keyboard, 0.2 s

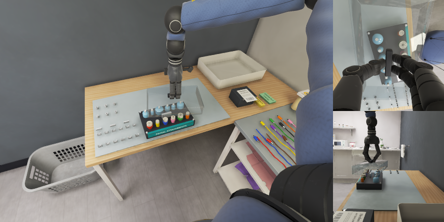R 38 551 644, 0 100 0, 8 0 -100, 10, tips 0 -17 176, 15 15 178, -15 15 178. Camera 757, 0 73 68, 100 0 0

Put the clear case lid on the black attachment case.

> a25 f7 s17 q9 x10
